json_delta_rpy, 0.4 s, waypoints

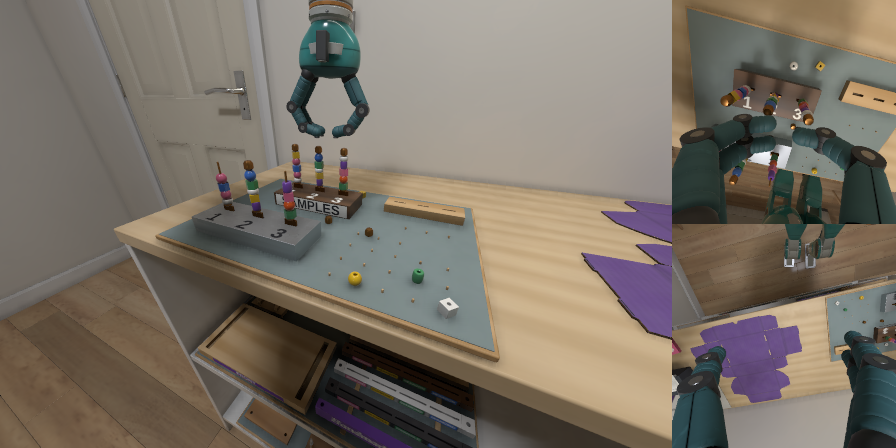R 371 -172 387, 0 0 -100, 0 100 0, 126, tips 0 -75 146, 12 74 147, -12 74 147. L 505 288 137, -3 4 -100, 34 -94 -4, 15, tips 0 17 129, 12 -15 131, -12 -16 131. Base. Head 34 29. Camera 178 51 192, 73 49 -48, 56 -83 0

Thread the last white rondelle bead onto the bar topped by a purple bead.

{"right": {"position": {"x": -0.2, "y": 0.0, "z": 0.0}, "index": {"index_x": 0.0, "index_y": -0.1, "index_z": 0.0}, "middle": {"middle_x": 0.0, "middle_y": -0.1, "middle_z": 0.0}}, "left": {"position": {"x": 58.5, "y": 11.5, "z": -58.6}, "rotation": {"roll": 1.0, "pitch": -0.9, "yaw": -18.7}, "thumb": {"thumb_x": 0.0, "thumb_y": -0.1, "thumb_z": 0.0}, "index": {"index_x": 0.0, "index_y": -0.7, "index_z": 0.1}, "middle": {"middle_x": 0.0, "middle_y": 0.3, "middle_z": 0.1}}}
